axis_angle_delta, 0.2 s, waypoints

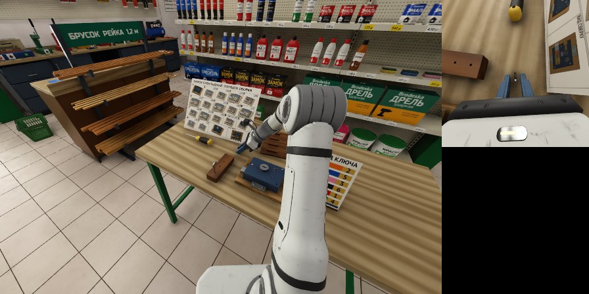R 644 34 17, 21 57 -80, 94 -34 0, 21. Base. Camera 9 148 563, 77 -2 -64, -3 -100 0

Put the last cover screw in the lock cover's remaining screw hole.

position: 0.0 0.0 0.0; rotation: -0.90 0.40 -0.20 0.1; gripper: 0.0
